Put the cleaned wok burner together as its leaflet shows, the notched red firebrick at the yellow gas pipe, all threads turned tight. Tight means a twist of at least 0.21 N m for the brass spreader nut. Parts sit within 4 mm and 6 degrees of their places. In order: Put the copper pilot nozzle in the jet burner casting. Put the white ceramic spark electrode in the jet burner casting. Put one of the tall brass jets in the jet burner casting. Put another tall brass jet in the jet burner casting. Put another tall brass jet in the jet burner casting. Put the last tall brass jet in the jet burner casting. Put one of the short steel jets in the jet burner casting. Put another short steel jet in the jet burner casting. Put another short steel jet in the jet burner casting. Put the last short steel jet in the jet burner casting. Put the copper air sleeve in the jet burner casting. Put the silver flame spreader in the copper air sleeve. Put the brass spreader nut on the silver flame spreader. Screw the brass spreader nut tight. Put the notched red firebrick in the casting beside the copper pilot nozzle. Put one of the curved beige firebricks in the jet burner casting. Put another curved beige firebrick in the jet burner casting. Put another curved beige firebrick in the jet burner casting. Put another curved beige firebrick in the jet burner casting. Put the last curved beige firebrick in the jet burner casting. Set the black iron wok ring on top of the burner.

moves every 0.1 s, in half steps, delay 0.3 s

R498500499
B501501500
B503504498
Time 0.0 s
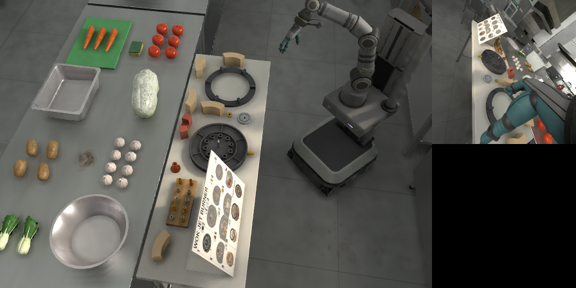C557 R588819599500600500418500442081t513490603i518589604m503590605e676802595

B507508497
B511512495
B515516493
B518520491
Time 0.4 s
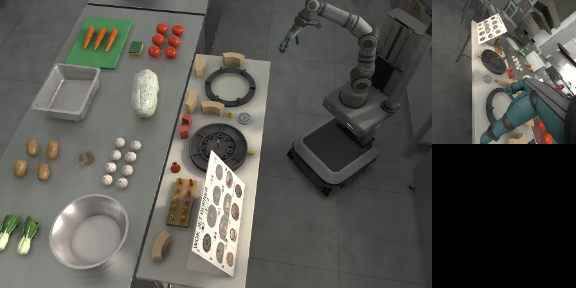C557 R588819599500600500418500443081t513490603i518589604m503590605e676802595

B521524490
B525527489
B528531487
B531534486
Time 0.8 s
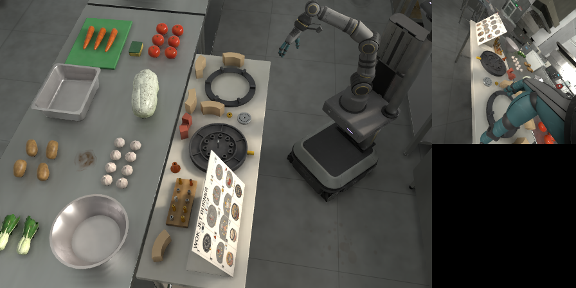C557 R586819590500600500417500445081t513490603i518589604m503590605e675802583

B534537484
R498500499 B537540483
B540543482
B542546481
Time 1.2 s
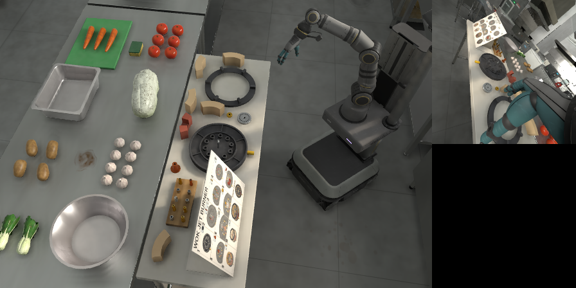C557 R584819575500600500415500448081t513490603i518589604m503590605e671802565

B544548480
B546549479
B548551478
B549553477
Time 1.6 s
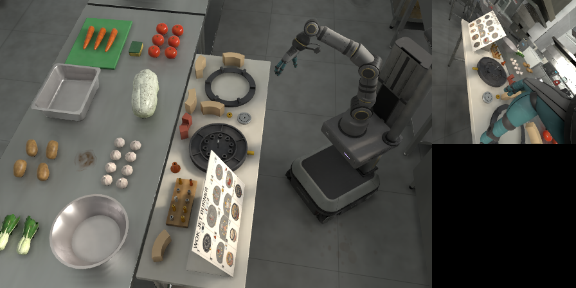C557 R579819559500600500412500452081t513490603i518589604m503590605e667802547

B550554477
B551555477
B552556477
B552556476
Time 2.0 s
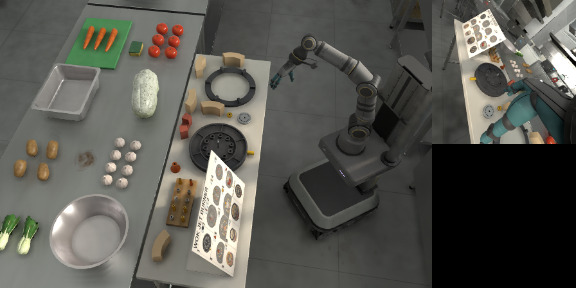C557 R572819534500600500409500459081t513490603i518589604m503590605e658802513

B552556476
B552556476
B552556476
B551555477
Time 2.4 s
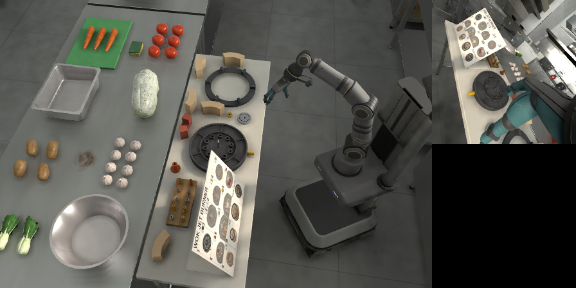C557 R562819511500600500406500465081t513490603i518589604m503590605e647802484

B550554477
B549552478
B547551478
B545549479
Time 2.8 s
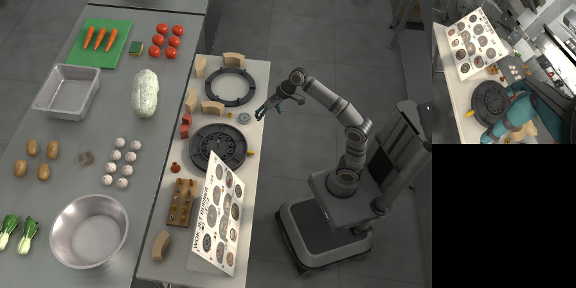C557 R552819489500600500404500472081t513490603i518589604m503590605e634802457

B543547480
B541545482
B539542482
B536539483
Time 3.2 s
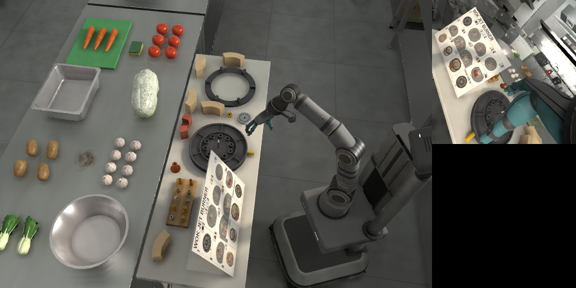C557 R541819470500600500402500478081t513490603i518589604m503590605e621802433

B533536485
B530533486
B528530487
B524526489
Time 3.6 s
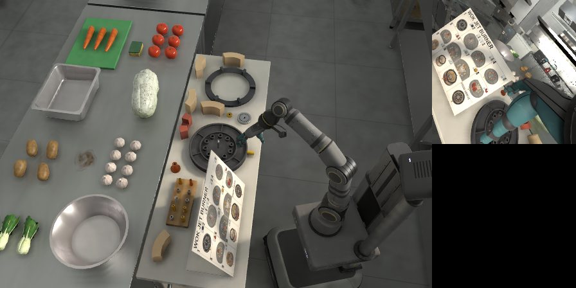C557 R532819455500600500401500483081t513490603i518589604m503590605e610802414

B520522491
B517519492
B514515494
B510511496
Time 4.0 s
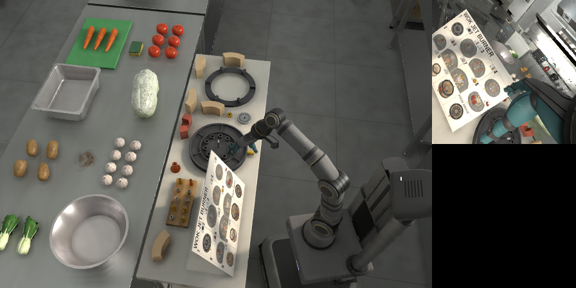C557 R525819446500600500401500486081t513490603i518589604m503590605e603802404

B506507497
hold
hold
hold
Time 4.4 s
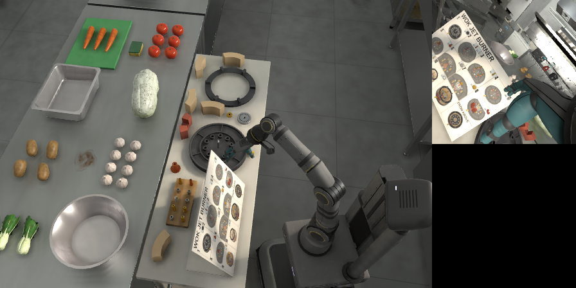C557 R522819441500600500401500488081t513490603i518589604m503590605e598802396

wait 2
R500498500
R499490502e500490500
R499478502e500478500
R497464500e500462500
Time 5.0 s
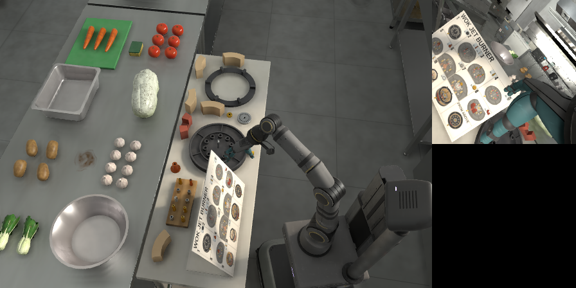C557 R522819442500600500401500488081t513490603i518589604m503590605e598802396

R498450499e500452500
R498436499e496446502
R500432500e495444504
R497434500e496444502
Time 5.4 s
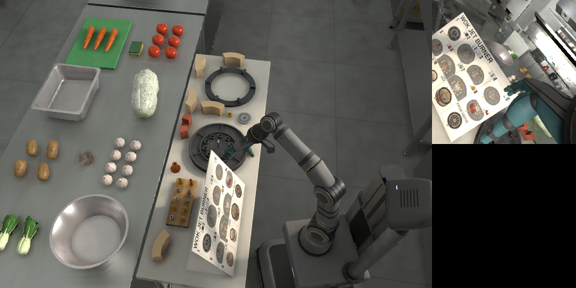C557 R522815442500600500401500488081t513490603i518589604m503590605e598797396

R499440502e499444502
R497442500e500444500
R500442500e500444500
R500444500e500444500
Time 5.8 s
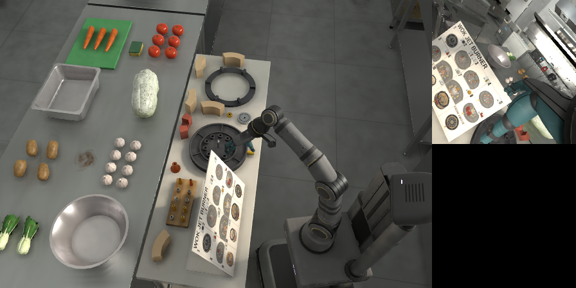C557 R522805442500600500401500488081t513490603i518589604m503590605e597789397

R498448499e501444498
R499446502e500444500
R497444500e500444500
R497442500e500444500
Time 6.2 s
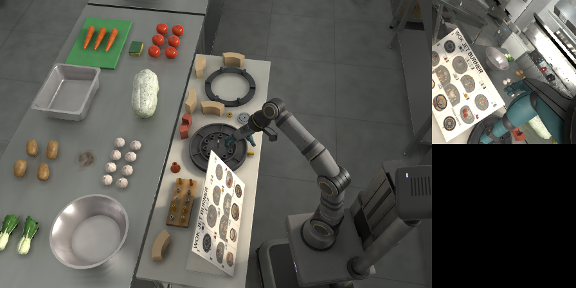C557 R522796442500600500401500488081t513490603i518589604m503590605e597780397

R498444499e500444500
R500446500e500444500
R500446500e500444500
R499446502e500444500
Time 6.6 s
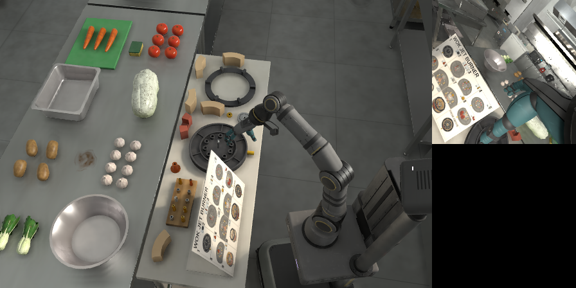C557 R522787442500600500401500488081t513490603i518589604m503590605e597771397

R497446500e500444500
R497446500e500444500
R497450500e503444500
R500458500e505446496
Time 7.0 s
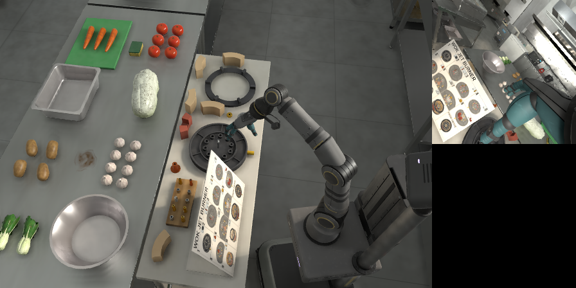C557 R522779442500600500401500488081t513490603i518589604m503590605e597764397

R500472500e505460496
hold
hold
hold
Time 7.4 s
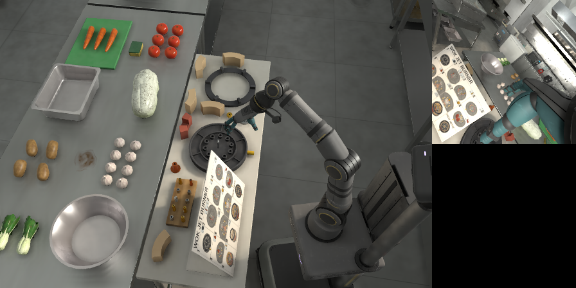C557 R522771442500600500401500488081t513490603i518589604m503590605e598754396

hold
B502498498
B508492492
B518483483
